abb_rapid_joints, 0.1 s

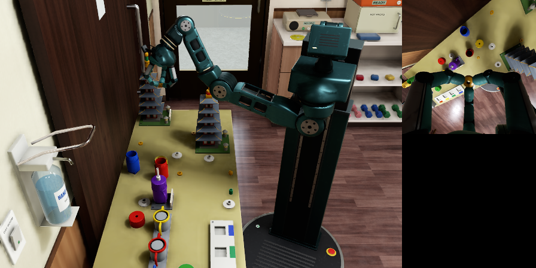R joints 85 96 57 35 -110 159, 208 -550 1151, 12 -10 -99, -77 62 -15, 17, tips 0 -18 136, 14 8 136, -15 9 136. Torso joints 445. Base. Camera 1270 150 1808, -73 -37 -57, -44 90 -1
MoveAbsJ [84.6,96.3,56.5,35.0,-110.3,159.4], vmax, fine, tool0;
g_MoveTo 17.3;
Set_thumb [0.0,-17.6,135.9];
Set_index [13.9,8.1,135.9];
Set_middle [-14.9,8.6,135.6];
Set_torso [444.8];
Set_base [0.0,0.0,0.0];

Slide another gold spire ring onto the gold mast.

MoveAbsJ [84.6,96.4,56.3,34.9,-110.2,159.4], vmax, fine, tool0;
g_MoveTo 2.8;
Set_thumb [0.0,-13.4,132.9];
Set_index [6.2,2.7,130.2];
Set_middle [-7.9,3.1,130.6];
Set_base [-63.1,-1.9,3.8];
